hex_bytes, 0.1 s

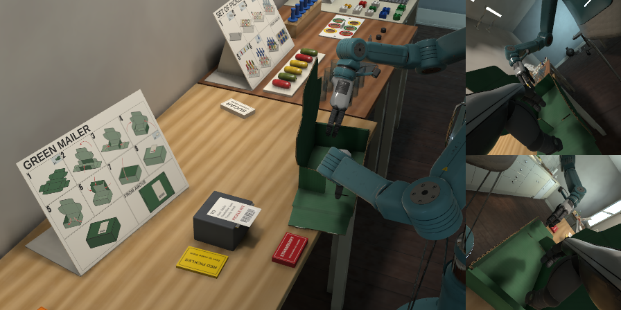R 291 954 1580, -13 99 4, -31 0 -95, 63, tips 15 8 124, 21 85 125, 4 86 125. L 270 970 1331, 5 95 30, -17 30 -94, 67, tips 15 -6 125, 21 -88 125, 4 -88 125. Base. Camera 1912, 0 55 83, 100 0 0

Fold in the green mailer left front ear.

8238608E180580580C5948008008008008008008008008008EF8AA7DD8008008004CF800800800800800800800800800800800800
